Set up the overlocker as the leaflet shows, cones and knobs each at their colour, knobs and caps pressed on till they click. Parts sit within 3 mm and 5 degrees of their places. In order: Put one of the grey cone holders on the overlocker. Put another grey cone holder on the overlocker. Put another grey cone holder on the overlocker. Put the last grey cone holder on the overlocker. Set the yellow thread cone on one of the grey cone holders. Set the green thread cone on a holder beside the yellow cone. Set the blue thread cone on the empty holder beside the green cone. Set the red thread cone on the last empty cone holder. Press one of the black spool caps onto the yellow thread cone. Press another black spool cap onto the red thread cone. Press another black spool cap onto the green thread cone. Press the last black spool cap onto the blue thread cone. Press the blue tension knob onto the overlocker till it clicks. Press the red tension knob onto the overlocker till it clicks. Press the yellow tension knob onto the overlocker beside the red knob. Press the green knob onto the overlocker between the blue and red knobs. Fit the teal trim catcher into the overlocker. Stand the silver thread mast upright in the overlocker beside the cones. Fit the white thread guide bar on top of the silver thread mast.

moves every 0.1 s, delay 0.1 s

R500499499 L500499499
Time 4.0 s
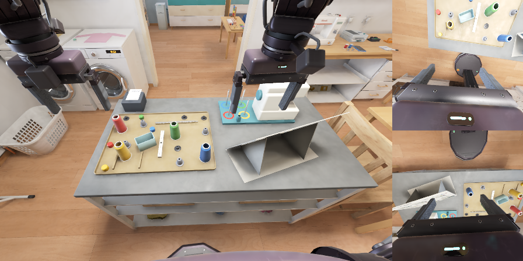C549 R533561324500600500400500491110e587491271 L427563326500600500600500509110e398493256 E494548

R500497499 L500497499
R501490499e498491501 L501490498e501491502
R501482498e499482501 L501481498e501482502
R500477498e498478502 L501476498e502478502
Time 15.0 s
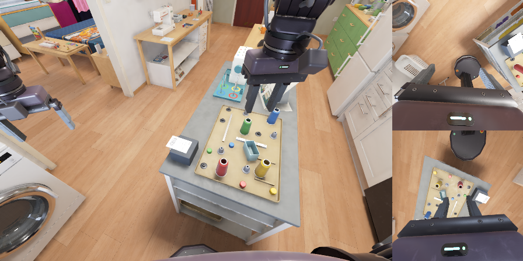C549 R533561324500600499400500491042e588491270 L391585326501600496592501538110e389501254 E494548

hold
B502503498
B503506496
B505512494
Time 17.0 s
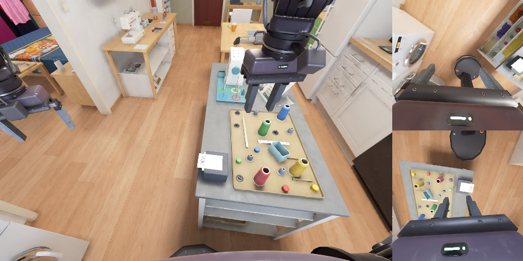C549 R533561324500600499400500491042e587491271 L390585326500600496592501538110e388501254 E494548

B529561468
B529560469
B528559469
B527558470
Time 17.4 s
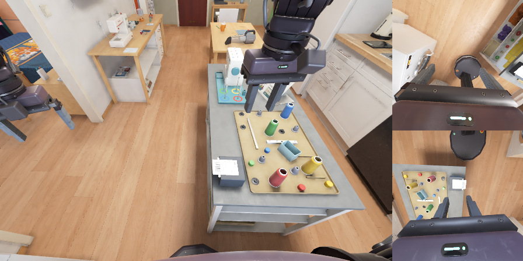C549 R533561324500600499400500491042e587491271 L391585326501600496592501538110e388501254 E494548

B527556471
B526554473
B524551474
B522548475
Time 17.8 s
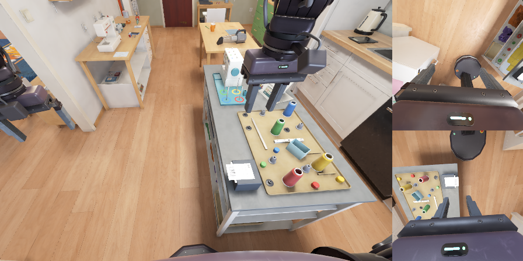C549 R533561324500600499400500491042e588491271 L391585326501600496592501538110e388501254 E494548

B521545477
B519541479
B517537481
B515533483
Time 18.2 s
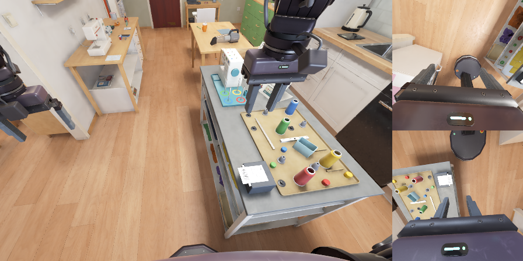C549 R533561324500600499400500491042e588491270 L391585326501600496592501538110e389501254 E494548

B513529485
B511524488
B509519490
B506514493
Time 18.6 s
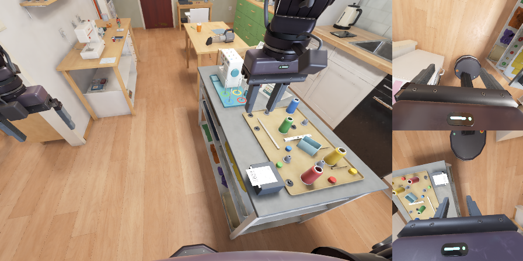C549 R533561324500600499400500491042e588491270 L391585326501600496592501538110e389501254 E494548

B504509496
hold
B502501499
B505501497
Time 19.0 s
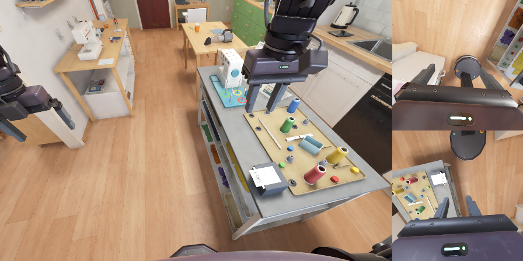C549 R533561324500600499400500491042e588491270 L391585326501600496592501538110e389501253 E494548

B509503495
B512505494
B516507492
B520508490
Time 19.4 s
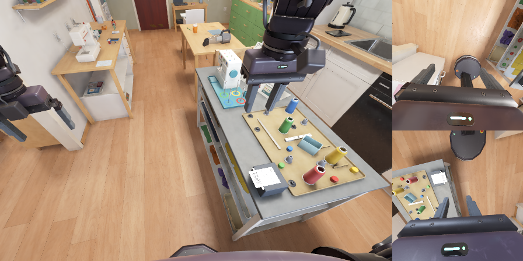C549 R533561324500600499400500491042e586491272 L390584327500600496592501538110e387501255 E494548

L500499499 B524509488
B526510487
B529512485
B533513483
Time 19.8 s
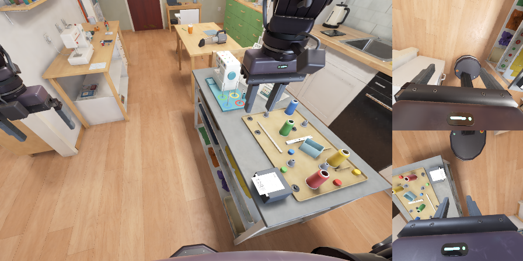C549 R533561324500600499400500491042e587491271 L391585327501600496592501538110e388501255 E494548

B536514482
B538515481
B541516480
B544516478
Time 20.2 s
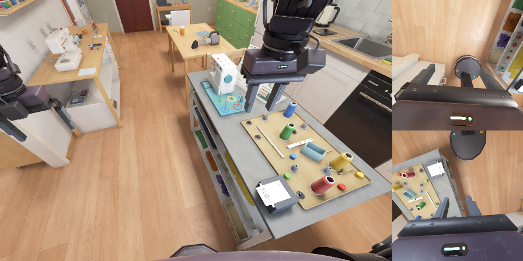C549 R533561324500600499400500491042e587491271 L390585327501600496592501538110e388501255 E494548

B545517477
B547518476
B549519476
B550519475
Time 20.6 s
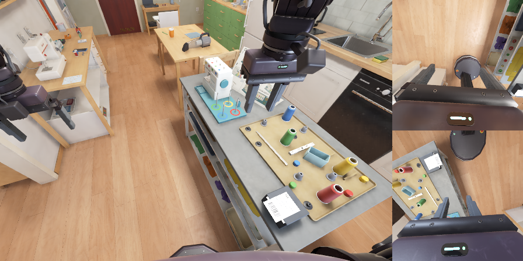C549 R533561324500600499400500491042e587491271 L391585327500600496592501538110e388501254 E494548

B551519474
B552519474
B552520474
B553520474
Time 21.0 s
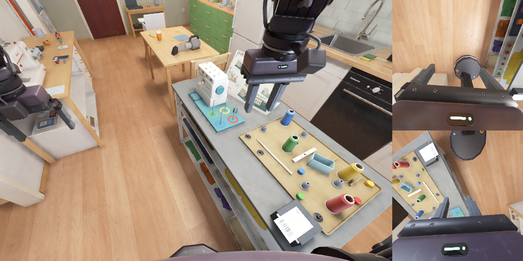C549 R533561324500600499400500491042e587491271 L391585326501600496592501538110e388501254 E494548

B553520473
B552520474
B552520474
B552519474
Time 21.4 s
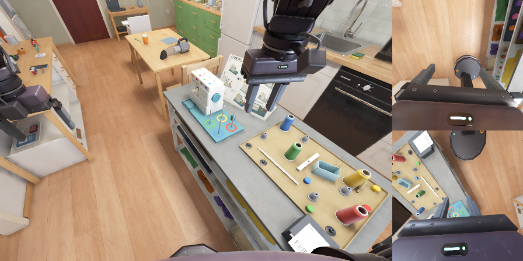C549 R533561324500600499400500491042e587491270 L391585326501600496592501538110e388501254 E494548

B550519475
B549518476
B547518476
B545517477
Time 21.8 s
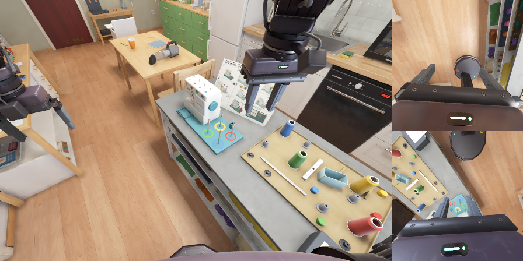C549 R533561324500600499400500491042e588491270 L391585326501600496592501538110e388501254 E494548

B543517478
B541516480
B539515481
B536513482
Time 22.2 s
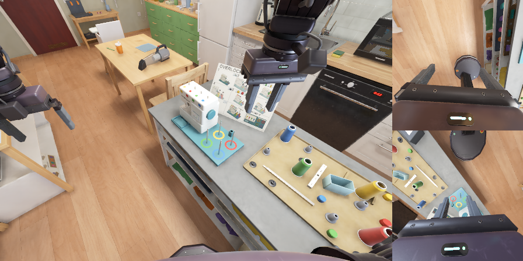C549 R533561324500600499400500491042e587491270 L391585326501600496592501538110e388501254 E494548

B532512483
B529512485
B527511487
B524509488
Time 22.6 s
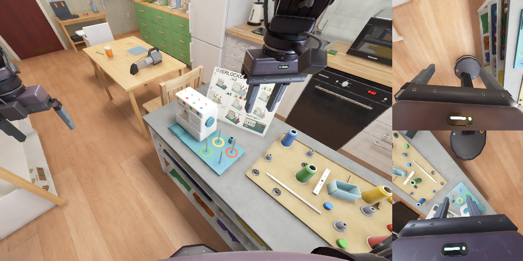C549 R533561324500600499400500491042e588491270 L391585326501600496592501538110e388501253 E494548

B520508490
B516506492
B512505494
B508504496
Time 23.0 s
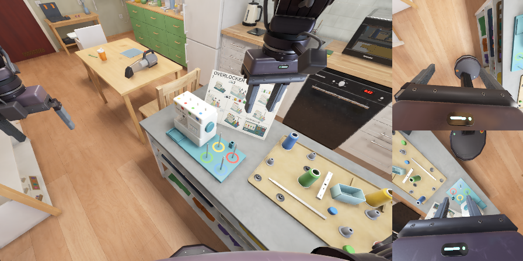C549 R533561324500600499400500491042e588491270 L391585326501600496592501538110e388501253 E494548

B505502497
hold
hold
hold
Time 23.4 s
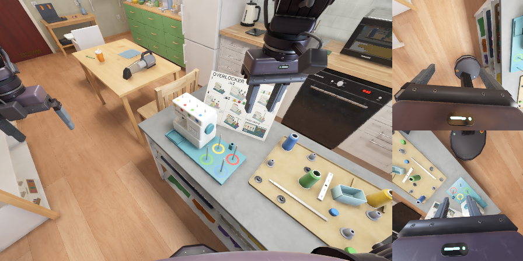C549 R533561324500600499400500491042e588491270 L391585326501600496592501538110e388501253 E494548

hold
R504499501501499500500
R508497503502499500500
R513495504503498500500
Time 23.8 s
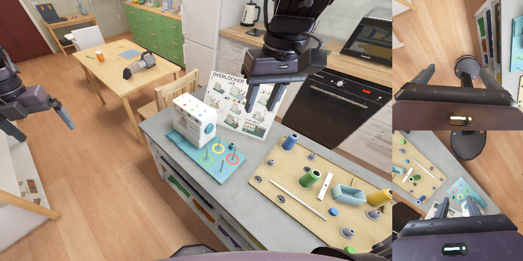C549 R533561324500600500400500490042e588491270 L391585326501600496592501538110e388501254 E494548

R517494505504497500500
R522493507504497500500e506499488
R527491508505496500500e506498485
R530490509506494499500e509500484
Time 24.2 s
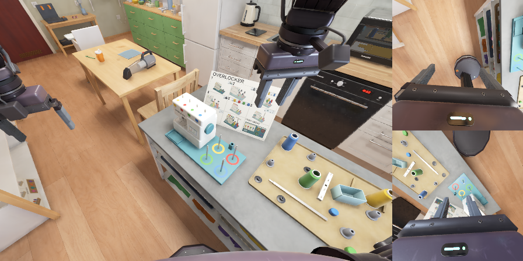C549 R540558327500600505401501487042e590491266 L391585326501600496592501538110e388501254 E494548

R534490508507494499500e511502483
R538490507507493499500e513504480
R542490506508492498500e514505479
R546490505508491498500e515507478
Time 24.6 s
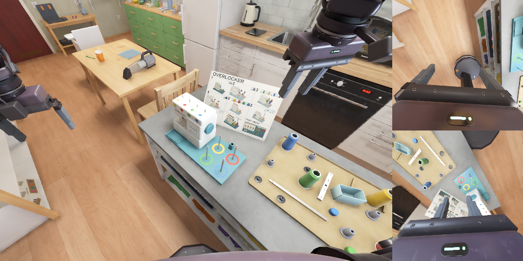C549 R555554331500599515403503477042e596492257 L391585326501600496592501538110e388501254 E494548

R548492502508490498500e516509477
R548495500508490497500e516512477
R549499498507489496500e516515477
R549502496507487496500e517518478
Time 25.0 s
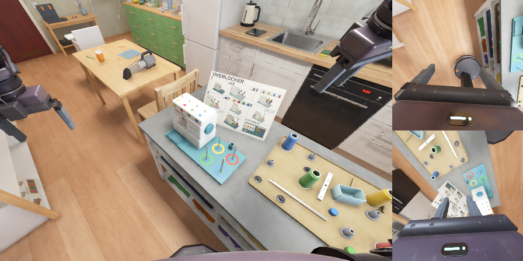C549 R576551333499596527407509464042e604497246 L390585326501600496592501538110e388501254 E494548

R547506495506485496500e517520479
R544512494506484495500
R540517494506483495500
R535521494505481494500
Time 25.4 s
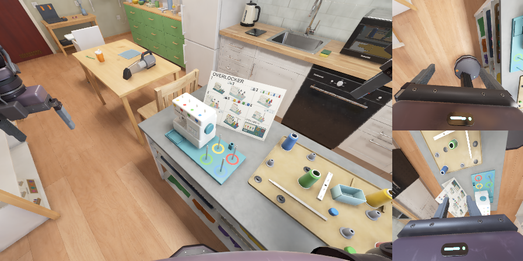C549 R596554332497593536419519445042e612507236 L390585327501600496592501538110e388501254 E494548

R530525495504480493500e515529490
R523528497504478493500e515532495
R516531500504476493500e513531498
R510533503504475492500e512532502
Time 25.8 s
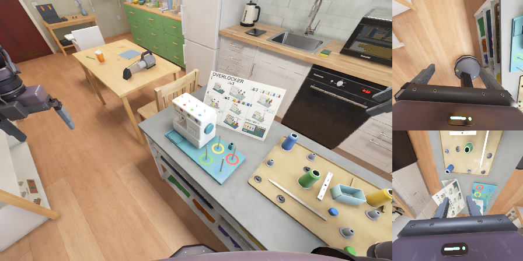C549 R610565330493591541442529424042e619521230 L390585327501600496592501538110e387501255 E494548

R504533505504474491500e511532506
R498532507504472490500e509529510
R492531509504471489500e508528513
R488529511504471489500e507527516
